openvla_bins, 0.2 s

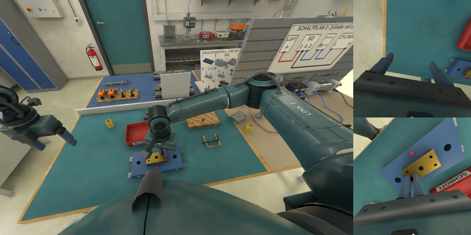R -55 149 497, -1 71 71, -98 -15 14, 9. L -429 97 423, 0 70 71, 98 -12 12, 95. Base. Head -10 45. Camera 518, 0 -71 -71

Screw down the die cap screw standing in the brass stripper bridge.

128 128 128 128 184 185 0 128 128 128 128 128 128 220 128 128 128 128 128
